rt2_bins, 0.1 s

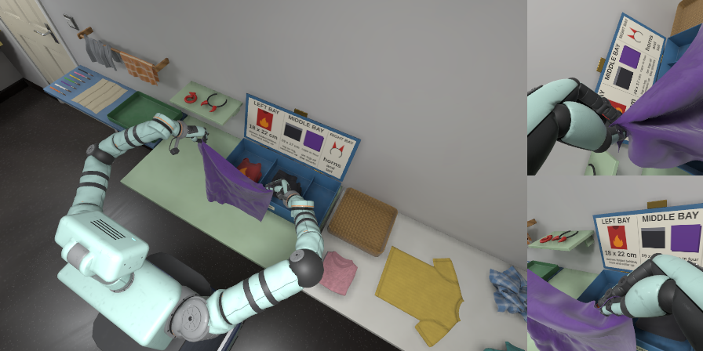R 539 -141 425, -18 83 -53, 98 17 -6, 0, tips 12 38 105, 18 40 105, 3 37 105. L 537 162 516, 22 9 -97, -82 56 -13, 0, tips 10 -39 102, 18 -43 105, 2 -44 104. Base. Camera 20 -422 1385, 48 28 -83, 51 -86 1

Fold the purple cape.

0 130 125 131 124 122 128 255 128 128 128 128 128 128 128 128 128 130 128 123 121 131 137 255 128 128 128 128 128 128 128 128 128 128 128 128
